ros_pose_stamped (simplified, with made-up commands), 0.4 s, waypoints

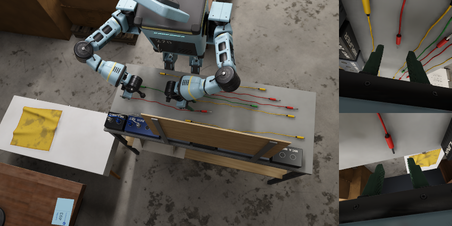R 391 -254 90, -1 -54 -84, 100 -1 -1, 44. L 393 178 96, 0 53 -85, -100 1 1, 44. Base. Camera 927 327 1441, -32 -19 -93, -24 96 -11
right_pose: {position: {x: 0.3914, y: -0.2544, z: 0.0901}, orientation: {x: 0.680, y: 0.678, z: -0.201, w: 0.194}}
right_gripper: {position: 0.0439}
left_pose: {position: {x: 0.3928, y: 0.1777, z: 0.0961}, orientation: {x: -0.676, y: 0.684, z: 0.196, w: 0.191}}
left_gripper: {position: 0.0439}
base: {forward: 0.0000, left: 0.0000, turn_left: 0.000}

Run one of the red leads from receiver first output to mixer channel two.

right_pose: {position: {x: 0.3858, y: -0.2454, z: 0.0574}, orientation: {x: 0.647, y: 0.648, z: -0.286, w: 0.282}}
left_pose: {position: {x: 0.3832, y: 0.2134, z: 0.0580}, orientation: {x: -0.645, y: 0.654, z: 0.286, w: 0.273}}
base: {forward: 0.0000, left: 0.0001, turn_left: 0.000}
